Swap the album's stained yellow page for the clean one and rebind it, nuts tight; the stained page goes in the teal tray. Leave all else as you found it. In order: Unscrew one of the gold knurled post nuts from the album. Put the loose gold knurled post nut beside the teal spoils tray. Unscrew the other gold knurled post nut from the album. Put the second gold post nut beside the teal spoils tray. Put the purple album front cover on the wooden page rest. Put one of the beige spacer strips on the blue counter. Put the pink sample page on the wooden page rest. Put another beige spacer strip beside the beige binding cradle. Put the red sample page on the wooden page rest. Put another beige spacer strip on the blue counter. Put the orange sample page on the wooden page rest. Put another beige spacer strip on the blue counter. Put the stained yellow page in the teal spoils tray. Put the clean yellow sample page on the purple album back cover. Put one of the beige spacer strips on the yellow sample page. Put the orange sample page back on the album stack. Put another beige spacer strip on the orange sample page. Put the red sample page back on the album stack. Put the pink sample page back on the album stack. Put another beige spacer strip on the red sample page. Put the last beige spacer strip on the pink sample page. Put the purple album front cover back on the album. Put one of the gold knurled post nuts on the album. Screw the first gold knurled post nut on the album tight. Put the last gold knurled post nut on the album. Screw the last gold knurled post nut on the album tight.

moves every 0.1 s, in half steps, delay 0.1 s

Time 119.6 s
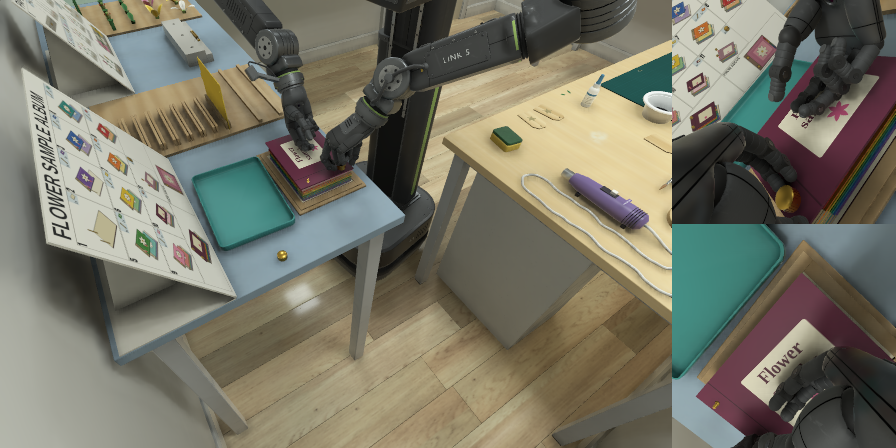C550 R486620406549522416489598519018t513524605i520555605m505555605r492534556l482533550e430557493 L505627397502600501599498513028t511480604i520438605m506440605r492465551l482467547e590544391

L496500493498580504500i500499501m500499501e478490493
Re498512504 L496500493498586501500r500500502e482522494
L496500498501598502500t501500500i500502500m500501500l500500501
L497500503503612500500i500503500r500500502
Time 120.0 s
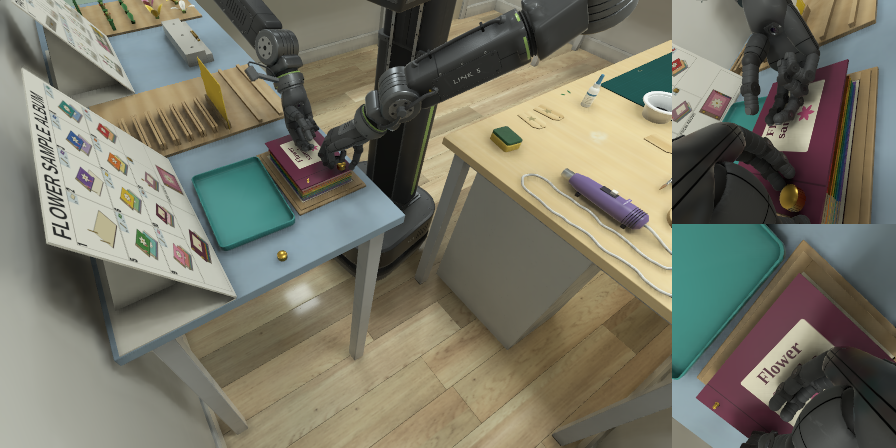C550 R486621406549522416489598519018t513524605i520555605m506555605r492534556l482533550e430557493 L504627396501600499596499474030t512480604i519435606m506438606r492466553l482467549e588543390

L497500505504628502500i500504500m500503500
L497500505503642500500i501504500e404522480
L497500505503652500500e378514480
L497500505502656499500t500497501i501505500m500504500e368504487
